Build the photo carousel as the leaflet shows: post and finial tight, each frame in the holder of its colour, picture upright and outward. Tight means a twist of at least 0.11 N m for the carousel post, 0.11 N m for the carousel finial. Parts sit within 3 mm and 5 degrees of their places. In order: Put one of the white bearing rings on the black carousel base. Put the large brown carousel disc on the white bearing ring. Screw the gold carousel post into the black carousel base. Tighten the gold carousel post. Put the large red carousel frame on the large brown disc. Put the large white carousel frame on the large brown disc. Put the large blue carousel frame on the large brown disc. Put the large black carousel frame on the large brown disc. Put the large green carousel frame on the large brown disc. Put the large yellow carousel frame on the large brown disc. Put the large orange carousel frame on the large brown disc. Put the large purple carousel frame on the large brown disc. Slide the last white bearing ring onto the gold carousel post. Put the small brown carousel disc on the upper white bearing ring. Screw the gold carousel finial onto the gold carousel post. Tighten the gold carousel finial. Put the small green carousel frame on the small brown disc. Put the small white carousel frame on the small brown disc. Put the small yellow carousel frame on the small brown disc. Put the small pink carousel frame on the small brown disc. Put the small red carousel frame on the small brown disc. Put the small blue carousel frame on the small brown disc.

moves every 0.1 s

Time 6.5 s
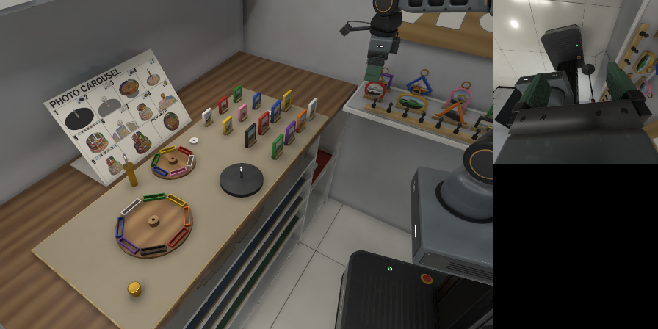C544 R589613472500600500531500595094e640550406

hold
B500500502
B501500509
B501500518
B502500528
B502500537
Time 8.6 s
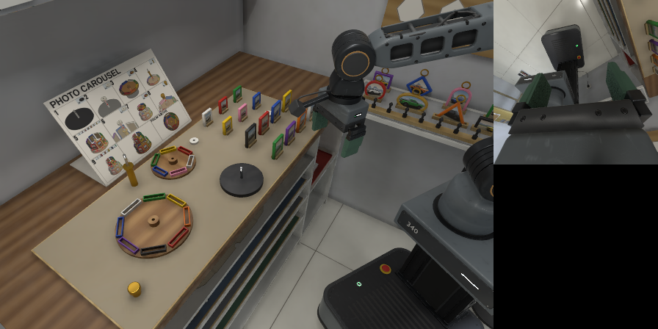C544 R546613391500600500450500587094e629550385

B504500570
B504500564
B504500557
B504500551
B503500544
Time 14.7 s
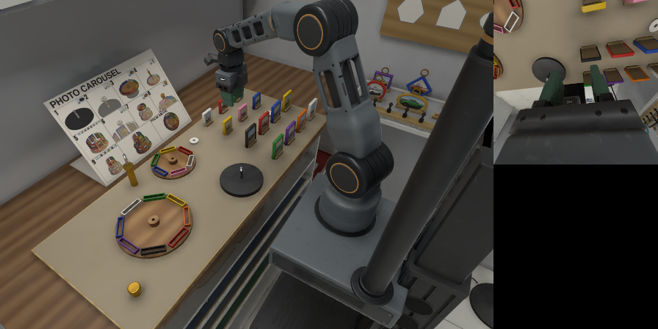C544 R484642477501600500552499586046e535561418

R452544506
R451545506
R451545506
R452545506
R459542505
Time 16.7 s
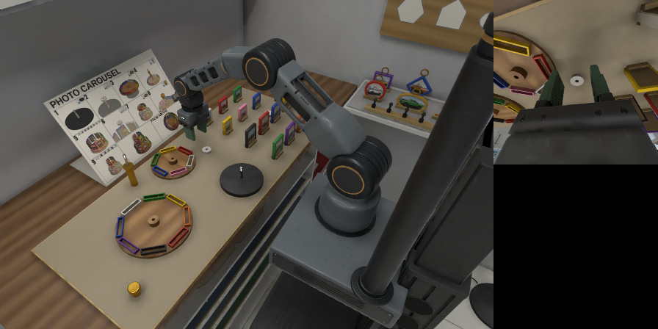C544 R454674476500600500561500579046e511584428

R525505477500518500500
R517513484500513500500
R509514492
R502510497499502500500
hold
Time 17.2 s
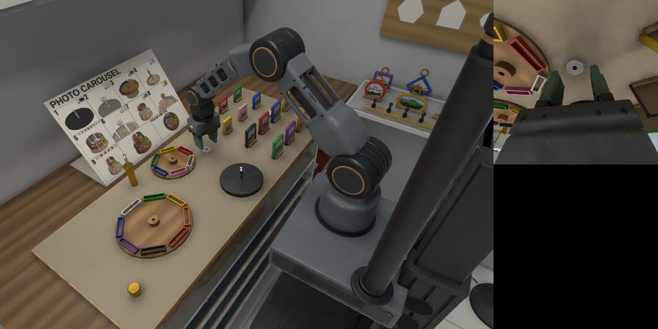C544 R462678469500600500575500566046e514579426

R500500500500500500500
hold
R500501500
R500508500
R500515500
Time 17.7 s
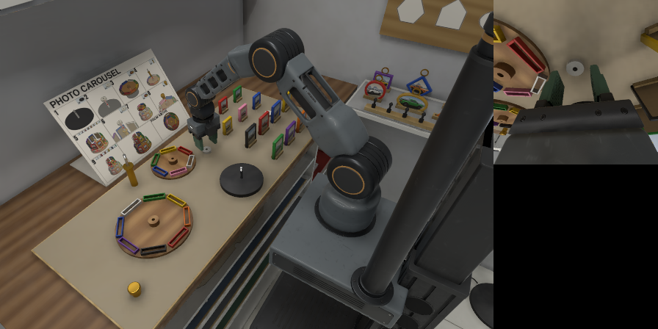C544 R462680469500600500575500566046e514579426

R500518500
R500516500500500500475
R500509500
hold
hold
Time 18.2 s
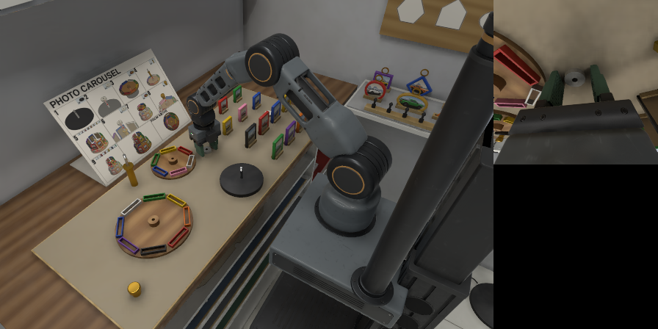C544 R462686469500600500575500566043e512583428

hold
hold
hold
hold
R500499500
R500493500
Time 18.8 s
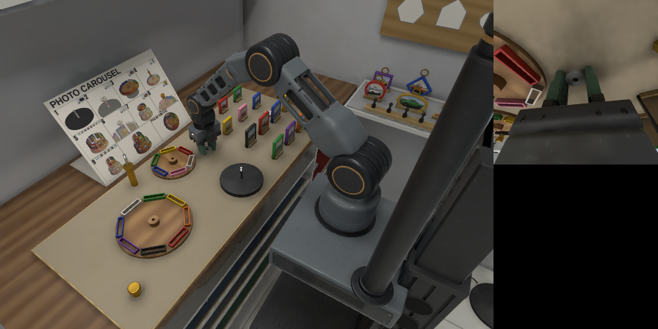C544 R462685469500600500575500566030e512582427

R501486499
R505477494
R511472487
R521474474
R531478463
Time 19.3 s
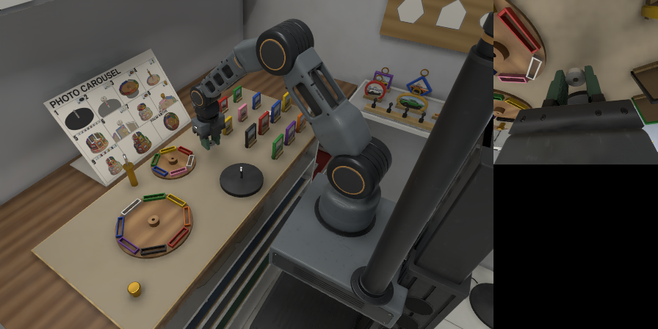C544 R468674462499600500575500566030e518573422

R538480455
R540481453
R540482453
R538483454
R532491462
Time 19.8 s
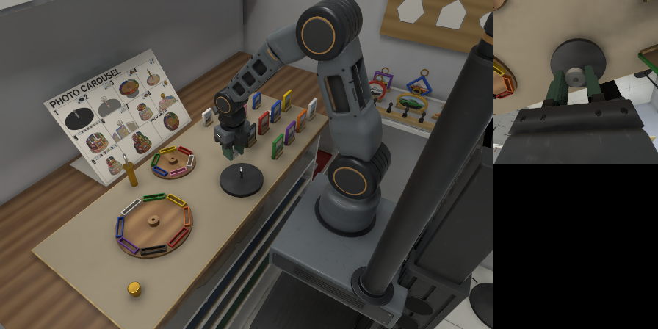C544 R488664438499600501575500566030e536556405

R524501472
R515510484
R507514492
R502511497
hold
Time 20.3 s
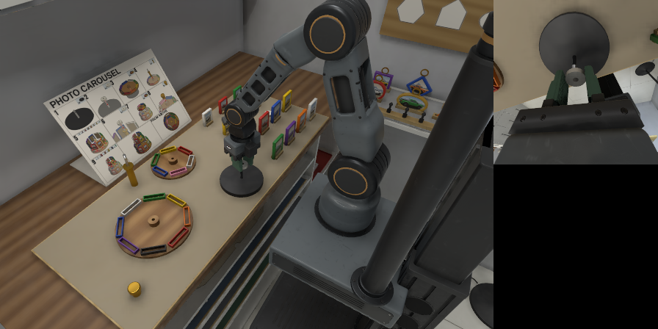C544 R494669432500600500575500566030e539554402

hold
hold
R499501501
R498503502
R497504502
R497504502
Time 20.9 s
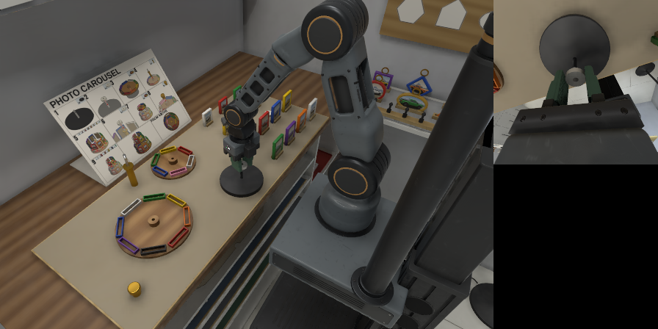C544 R493670433500600500575500566030e538555403

R498505501
R500506500
R500506500
R500507500
R500507500
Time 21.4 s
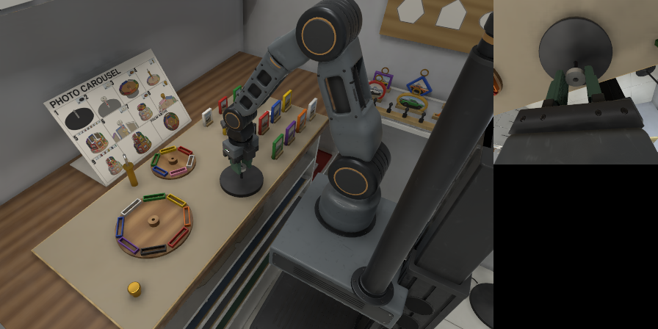C544 R493673433500600500575500566030e535556404

R500506500
R500506500
R500506500
R500508500
R500510500
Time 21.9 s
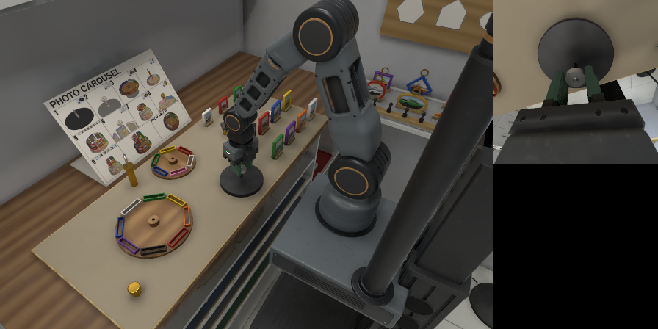C544 R493674433499600500575500566030e534557405

R499499501
hold
R500494501
hold
hold
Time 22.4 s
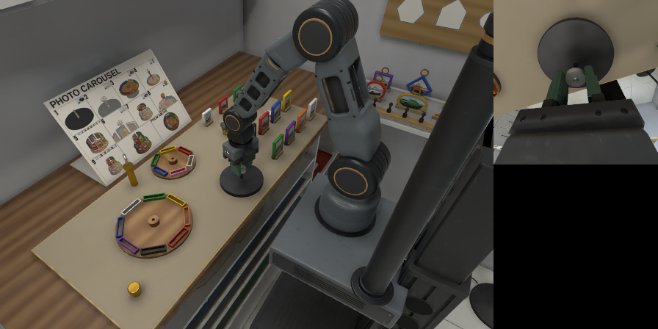C544 R493674433500600500575500566030e534556405

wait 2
R500501500
R500502500
R500504500
R500506500
R500507500
R500506500
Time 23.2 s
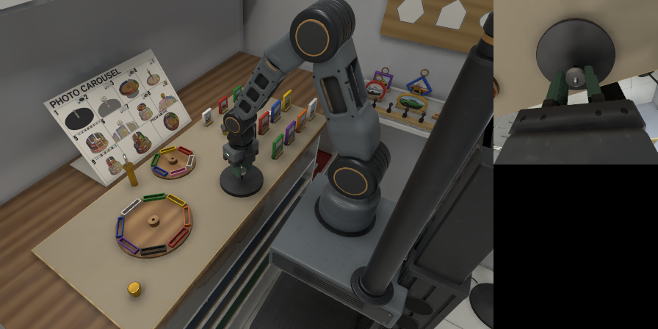C544 R493676433500600500575500566030e533557406

R500506500
R500506500
R500506500
R500506500
R500505500
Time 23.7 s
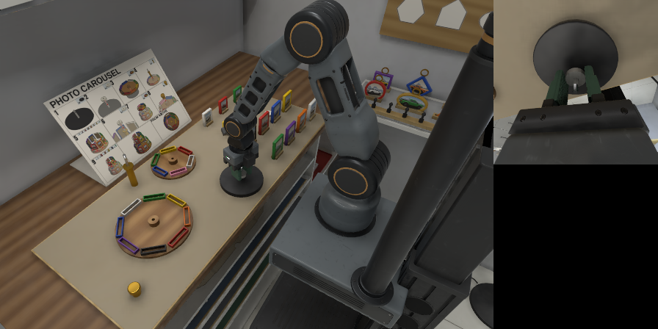C544 R493680433500600500575500566030e531559407

R500505500
R500506500
R500506500
R500506500
R500505500
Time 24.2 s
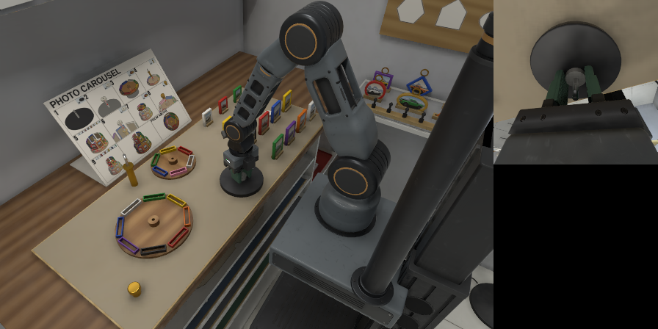C544 R493683433500600500575500566030e529560409

hold
hold
R500500500
hold
hold
hold
R500500500500500500516
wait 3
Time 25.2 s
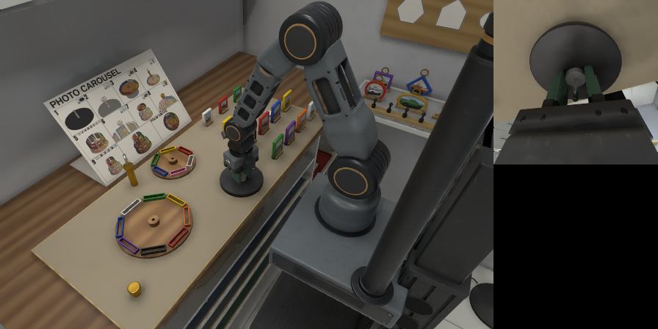C544 R493683433500600500575500566032e528560409

hold
hold
R500498500
R500493500
R500485500
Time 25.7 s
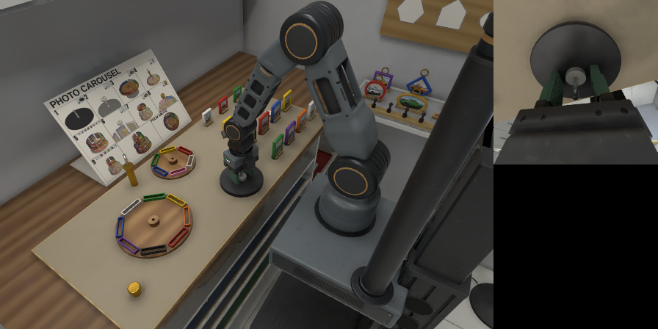C544 R493681433500600500575500566046e529560408

R500474500
R498467499
R492468496
R485475490
R474487482
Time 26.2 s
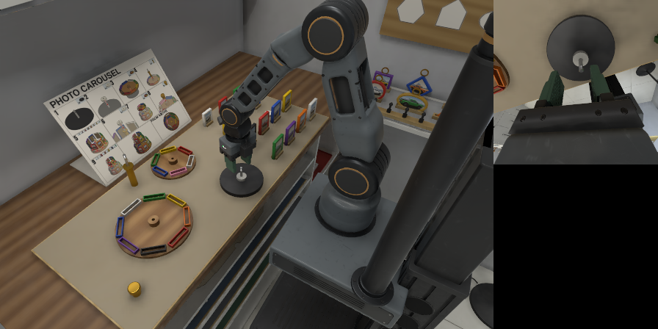C544 R490667431500600500575500566046e538554401

R464497475
R455503469500499500500
R450505466
R448505464500499500500
R448505464499499500500
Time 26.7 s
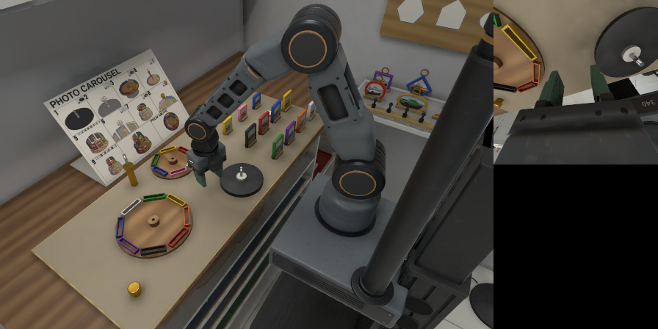C544 R467667415500600501574499567046e525559397

R448505465
R448506465
R448506465500499501500
R452507467
R460510472
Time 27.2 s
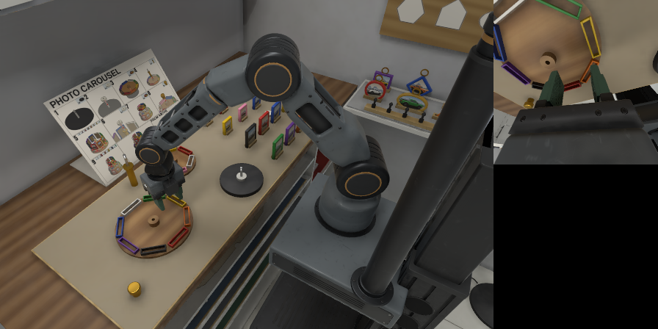C544 R441670396500600501573499568046e509570391

R470514479499499500500
R482516488
R492515496
R498509499
hold
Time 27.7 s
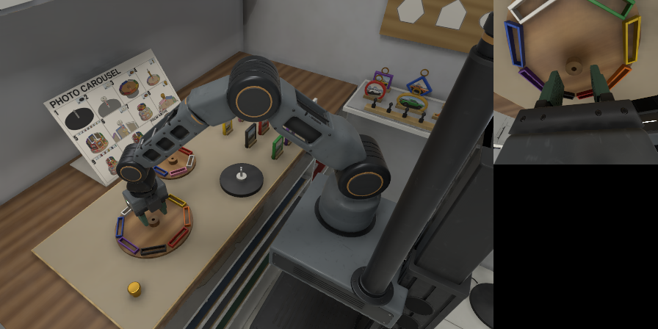C544 R433676390500600500573500568046e501578388

hold
hold
R499508502
R497515502
R497519502
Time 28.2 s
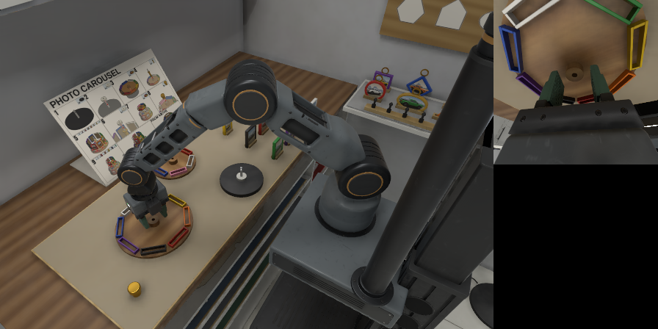C544 R432680391500600500573500568046e500580388

R499515501500500501473
R501510500
hold
hold
hold
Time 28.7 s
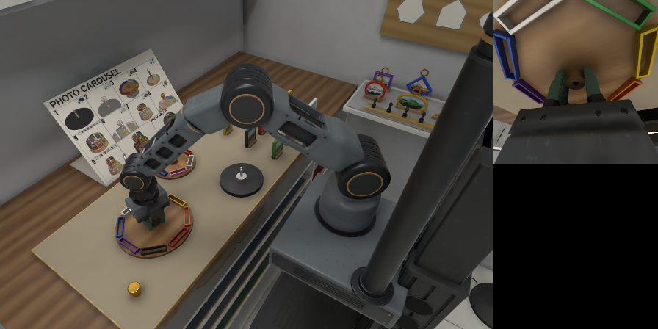C544 R432684391500600500573500568028e498582388

hold
R500498500
R500493500
R501485501
R506477504
R513472509
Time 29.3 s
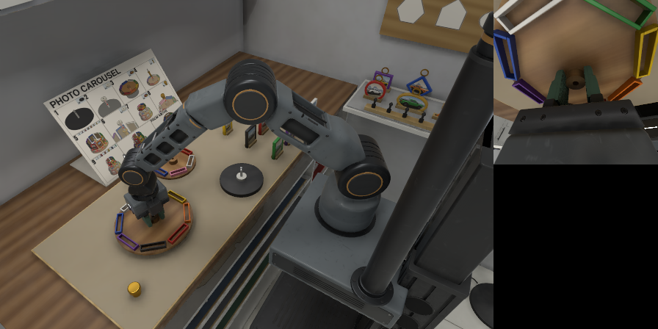C544 R433679391500600500573500568028e501578389

R526476518500501500500
R538482526
R547486532
R552486534500501499500
R553487535
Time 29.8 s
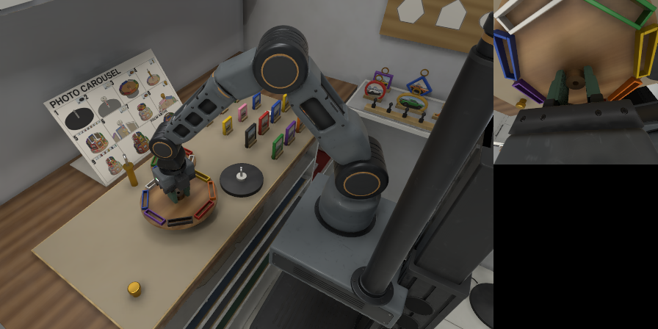C544 R452669405499600500574501568028e516565394

R553487536
R553488536501501500500
R554488536
R552489535500501499500
R548491533500501499500
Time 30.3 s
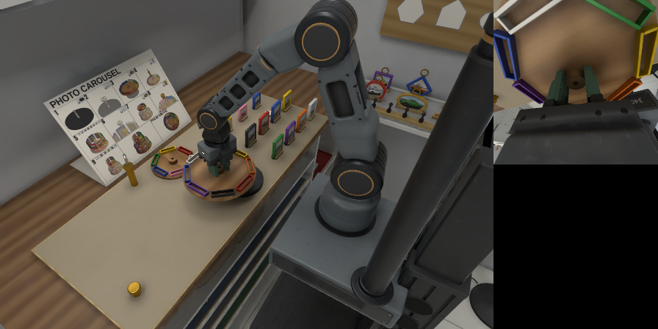C544 R480663423499600500575501566028e535555399

R540498527
R531505520
R518512512
R508515506
R502511502
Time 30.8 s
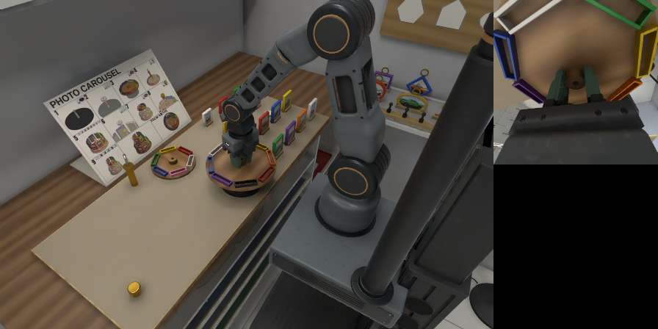C544 R493667433500600500575500566028e540554402

hold
hold
R500499500500501500500
hold
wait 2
R499500500
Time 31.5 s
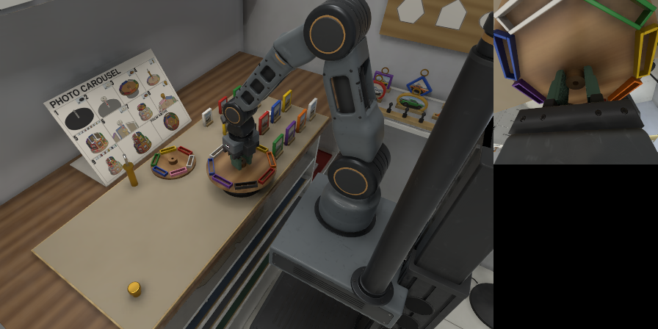C544 R493668433500600500576500565028e539554402

R499502500
R499503500
R500504500
R500505500
R500506500
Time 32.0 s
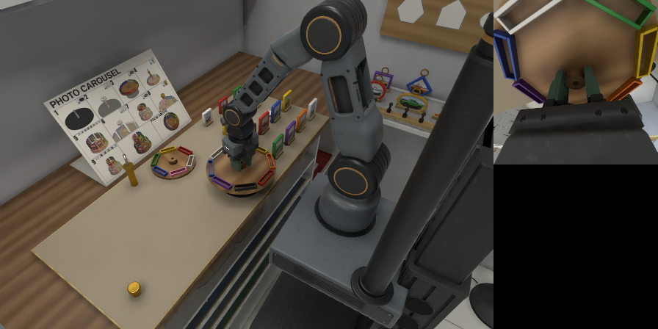C544 R493670433500600500576500565028e537555403

R500505500
R501505500
R501505500
R500505500
R500505500
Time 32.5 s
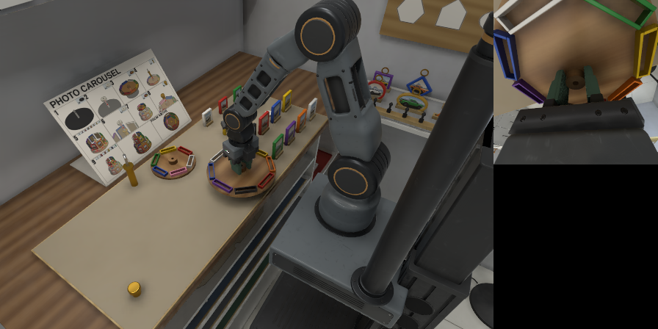C544 R493673433500600500576500565028e535556404

R500505500
R500505500
R500505500
R500505500
R500505500
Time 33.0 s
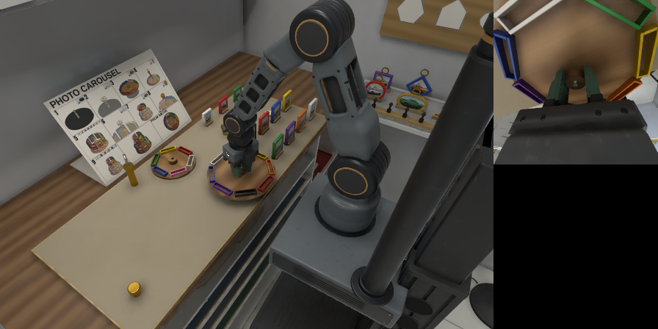C544 R493677433500600500576500565028e533557406

R500505500
R500505500
R500503500
R500501500
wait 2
R500499500
hold
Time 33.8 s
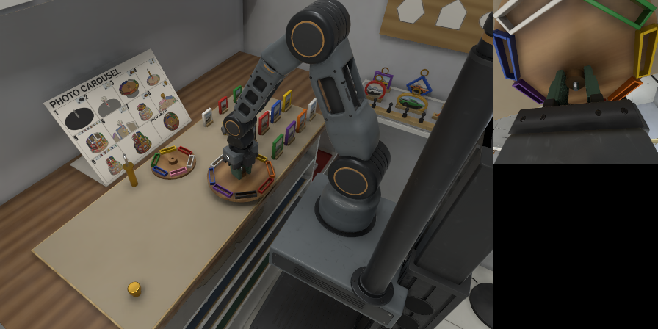C544 R493678433500600500576500565028e531558407

hold
hold
R500500500500500500517
hold
hold
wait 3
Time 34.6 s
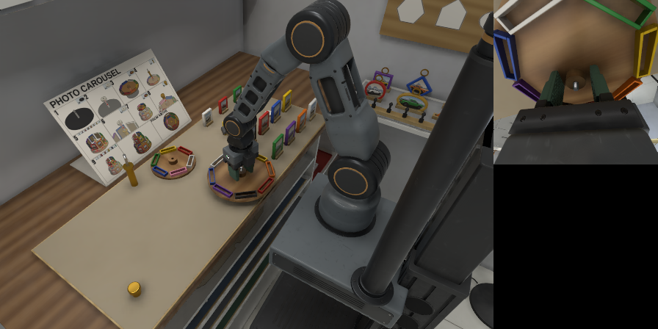C544 R493678433500600500576500565045e531558407

R500499500
R500495500
R500488500
R500479500
R500470500
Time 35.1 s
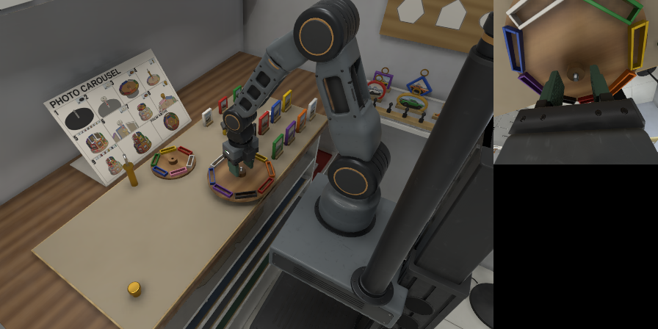C544 R493672433500600500576500565045e535556405

R500460501
R500453501
R500454500
R500460500
R500471500
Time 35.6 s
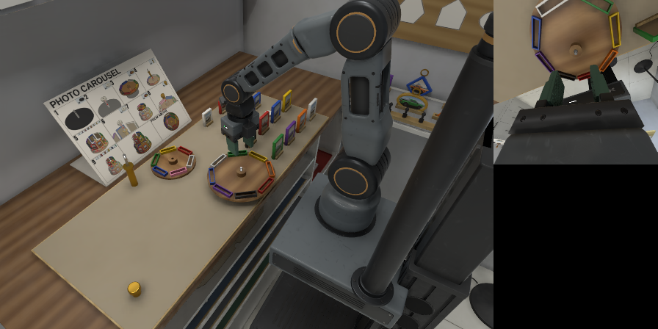C544 R493650433500600500576500565045e549551395

R499480501
R499491500
hold
R500500500
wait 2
R500496500e500495500
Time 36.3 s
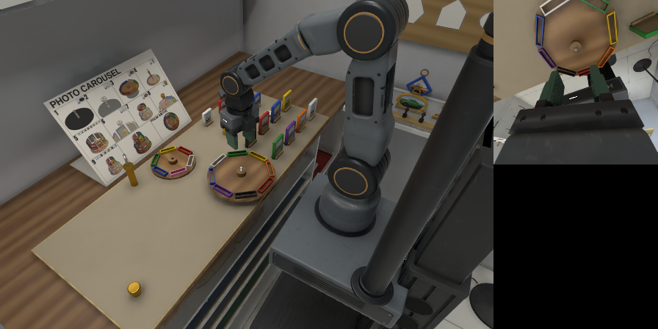C544 R493647433500600500576500565045e551550394

R500489500e500489500
R500485500e500485500
R500489500e499488500
hold
hold
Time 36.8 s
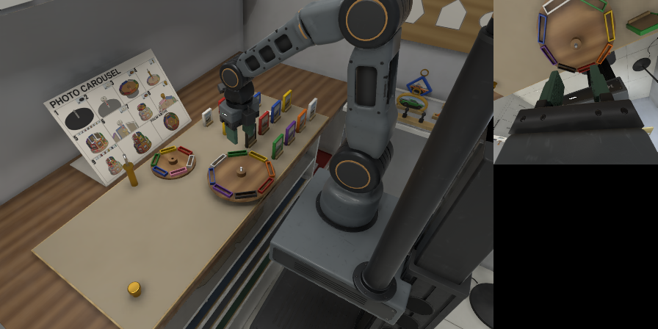C544 R493642433500600500576500565045e551545394

hold
hold
R498492500
R494486500
R482487500
R468493499
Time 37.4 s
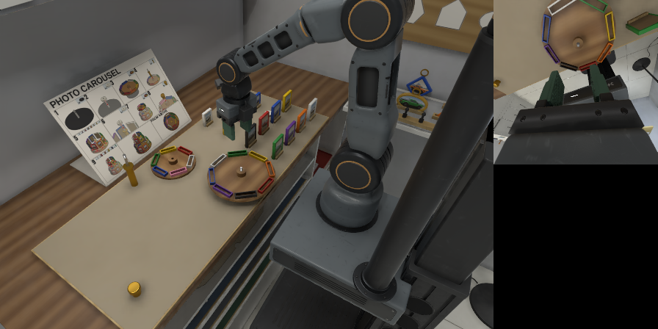C544 R490638433500600500576500565045e551545394

R453499499
R443504498
R438507498
R435508498
R434508498500499501500
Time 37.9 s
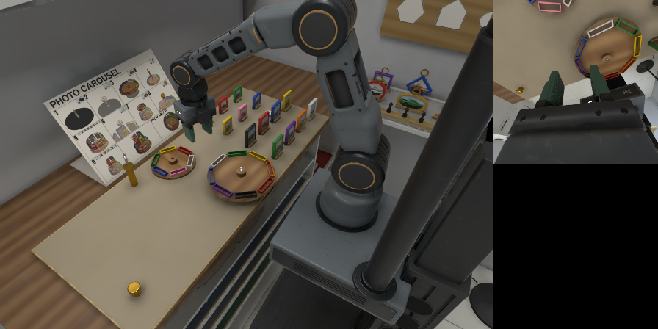C544 R461639431501600500576499565045e530552401

R435508498
R435508498
R434508497
R439508498
R442507498
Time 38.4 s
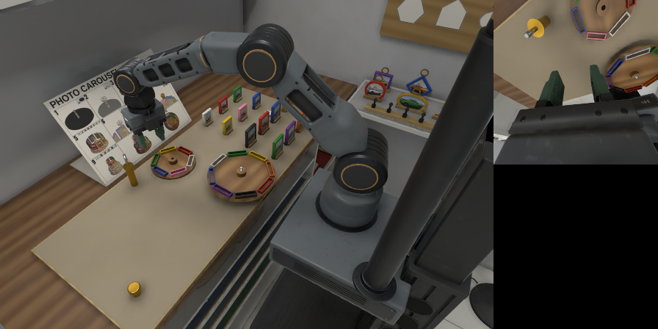C544 R428643430500600500575499566045e505571405

R449509499
R456513499
R470516500
R484518500
R494514500
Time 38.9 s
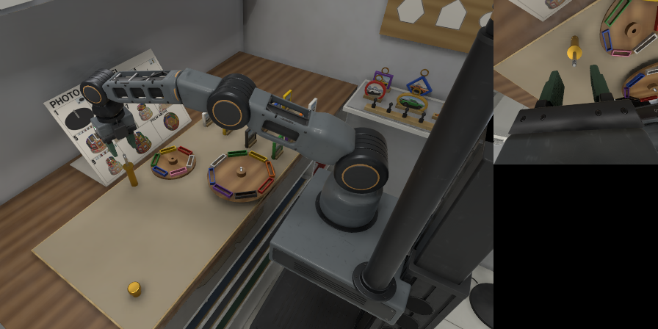C544 R409649429500600500575500566045e490597406

hold
hold
hold
R500500501
hold
R500503502
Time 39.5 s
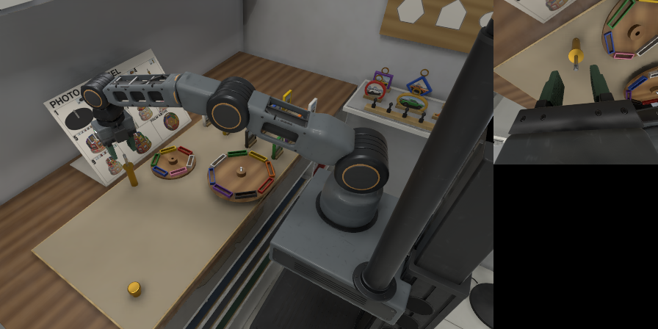C544 R408651429500600500575500566045e490598406

R499508504499500500500
R499517504
R500526502
R500529500500500499500
R500529500
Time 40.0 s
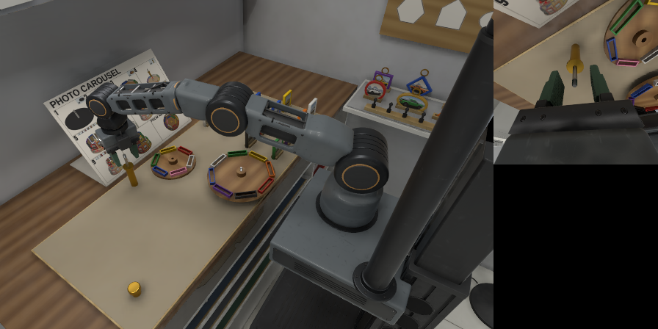C544 R408661430500600499575500566045e489603407

R500524500
R501517500500500501475
R500509500
R500504500500500500500
hold
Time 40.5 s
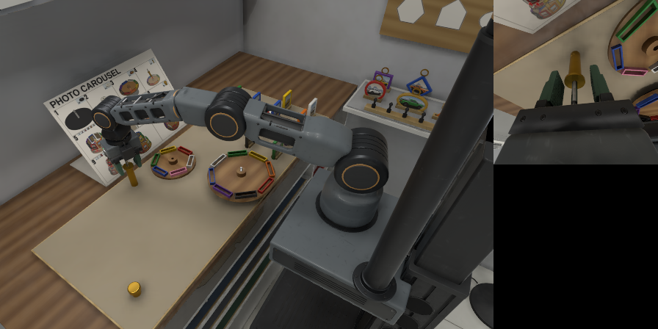C544 R408669430500600499575500566043e488605407

hold
hold
hold
R500495500
R500489500
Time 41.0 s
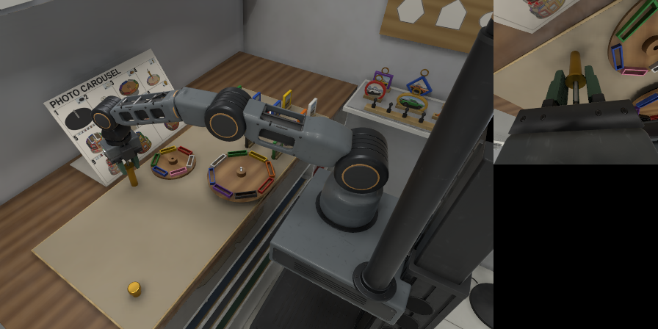C544 R408668430500600499575500566030e488605407

R504480500500498500500
R510474501500494500500
R522474501500488500500
R536481501500481500500
R549486501500475500500
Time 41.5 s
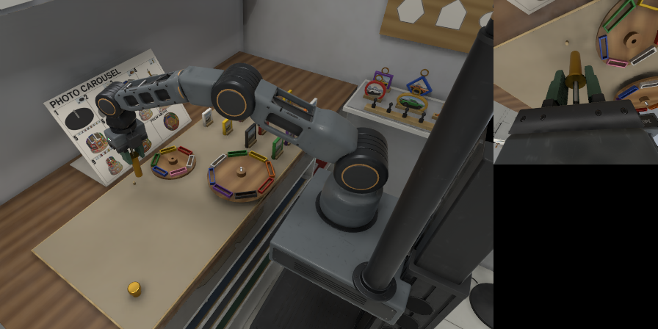C544 R416658430500600499563500577030e495587407

R558487502500470500500
R562487502500467500500
R564487501500466499500
R564488501500467499500
R563488502500467499500
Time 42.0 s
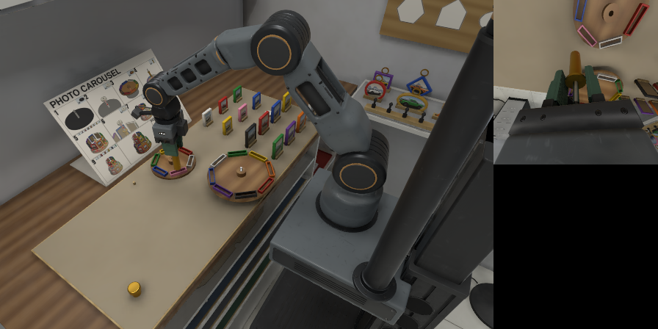C544 R448652431500600500511501599030e517561404

R562488502500467499500
R563488502500466500500
R562488502500467500500
R559488502500469499500
R552493502500473499500
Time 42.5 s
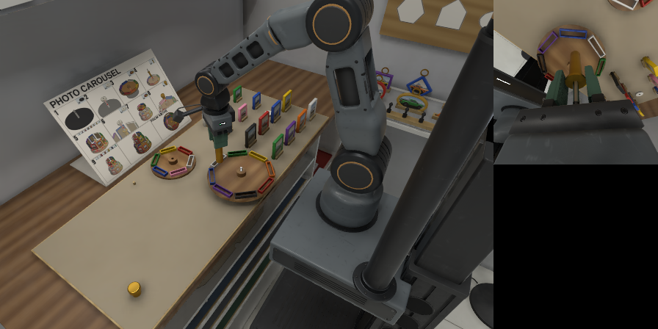C544 R480646433499600499453500589030e541548399

R541502501500478499500
R527509501500485499500
R513514501500492499500
R505512501
R501507500
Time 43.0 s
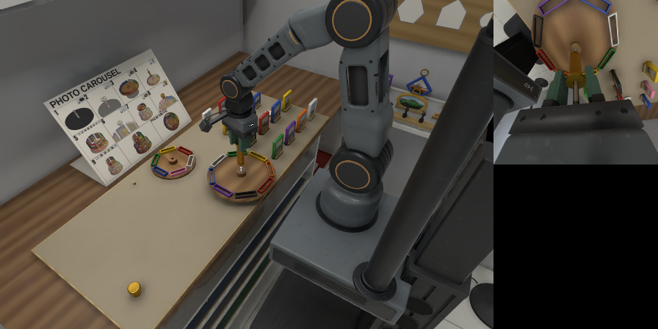C544 R493650433501600499434501575030e546546397

hold
hold
hold
R500500500
R500503500501500501500
R500505500502500501500
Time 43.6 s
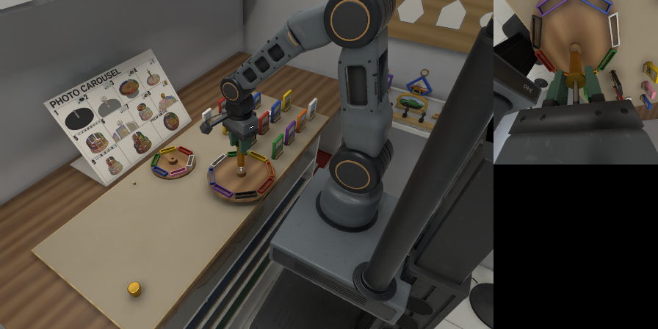C544 R493651433500600500434500575030e546547397

R501506499
R501505499501500500500
R500505500
R500506500
R500506500
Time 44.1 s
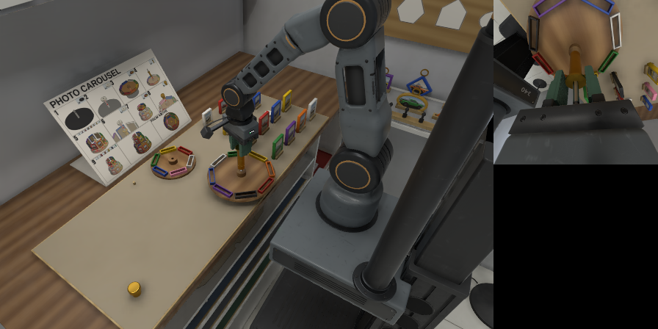C544 R493655433500600501434499575030e545547398

R500505500
R500505500
hold
hold
hold
